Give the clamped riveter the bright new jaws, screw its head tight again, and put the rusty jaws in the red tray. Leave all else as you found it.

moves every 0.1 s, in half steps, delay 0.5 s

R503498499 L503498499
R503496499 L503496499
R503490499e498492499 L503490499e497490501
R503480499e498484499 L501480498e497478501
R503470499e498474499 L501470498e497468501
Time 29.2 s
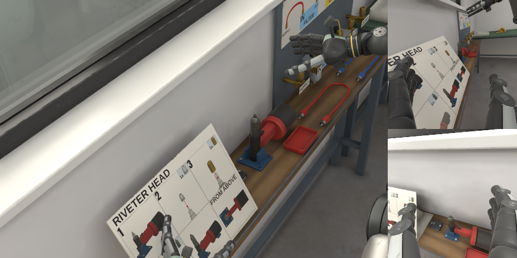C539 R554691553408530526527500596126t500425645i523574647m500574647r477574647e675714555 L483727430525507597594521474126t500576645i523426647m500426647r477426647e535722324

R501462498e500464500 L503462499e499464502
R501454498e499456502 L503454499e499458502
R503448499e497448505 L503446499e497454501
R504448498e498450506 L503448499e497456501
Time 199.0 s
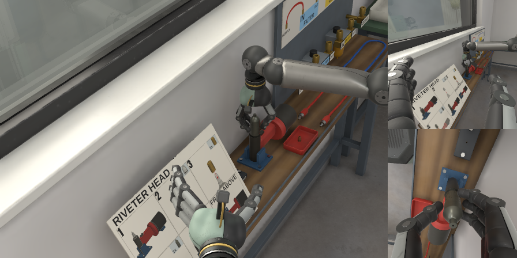C539 R528749554500600500401500516035t500474644i523520646m500526647r477519645e607692514 L496665407502507600598521497126t500576645i523426647m500426647r477426647e570660316

R503498500500394500500
R501498501500392500500
R503500503500392500500
R503500500500392500500
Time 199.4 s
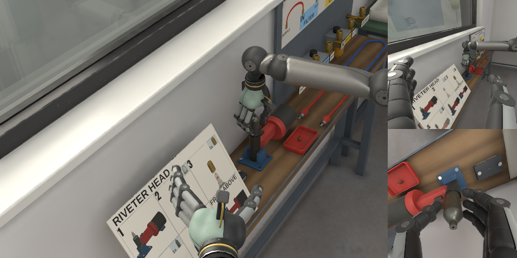C539 R528749554500600500422501437036t500472645i523525646m500526647r477525646e608692513 L496665407502507600598521497126t500576645i523426647m500426647r477426647e570660316

R503498500500392500500
R501498501500392500500e488490511
R503498500500394500500
R503498500500392500500
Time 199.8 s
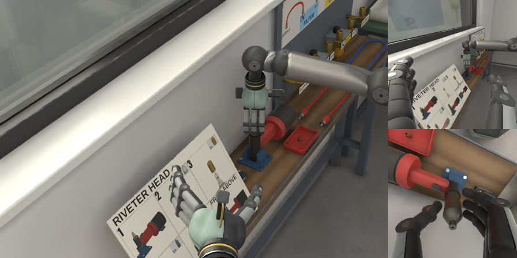C539 R528749554500600500494500400035t500473645i523525646m500526647r477525646e607692514 L496665407502507600598521497126t500576645i523426647m500426647r477426647e570660316

R501498501500392500500t500504500i500497500m500497500r500497500
R501498501499394501500t500505500i500496500m500495500r500495500
R503498500499418501500t500505500i500496500
R504498502500462500500t500505500i500496500m500495500r500495500
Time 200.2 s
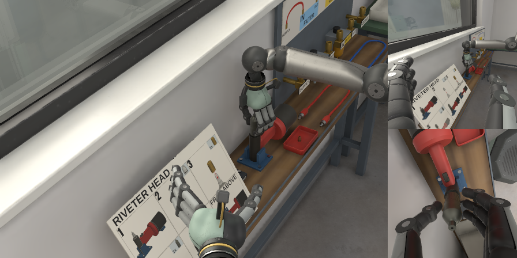C539 R528749554500600500562500421035t500473645i523525646m500526647r477525646e605690516 L496665407502507600598521497126t500576645i523426647m500426647r477426647e570660316

Rt500502500i500496500m500495500r500495500
Rt500500499i500496500m500499500
Rt500510496i500497499m500496498r500497499
Rt500520492i500493497m500491496r500493497
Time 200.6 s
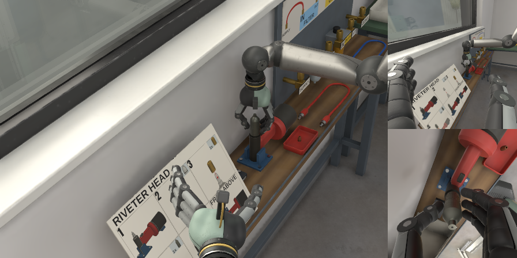C539 R527749554500600500600500500029t500476645i523522646m500523647r477522646e602687520 L496665407502507600598521497126t500576645i523426647m500426647r477426647e570660316

R503498500500506500500t500527488i500490496m500486495r500490496
R506498500500544500500t500525489
R507498499500588500500i500494498m500483495r500494498
R508498500500608500500t500522490m500481494
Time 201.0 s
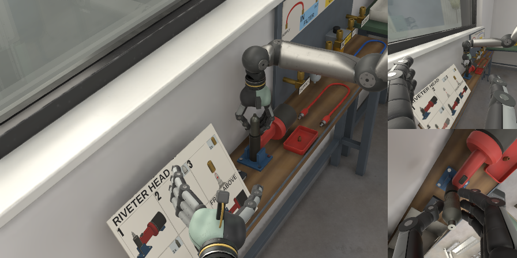C539 R528749554500600500600500509026t500477645i523518646m500521647r477517646e601686522 L496665407502507600598521497126t500576645i523426647m500426647r477426647e570660316

R510498499500610500500t500520491i500499500r500499500
R509498498499608501500t500519492i500501501m500482495
R507498496500608500500t500518493m500483495r500502501
R507498496500610500500t500516493i500502501
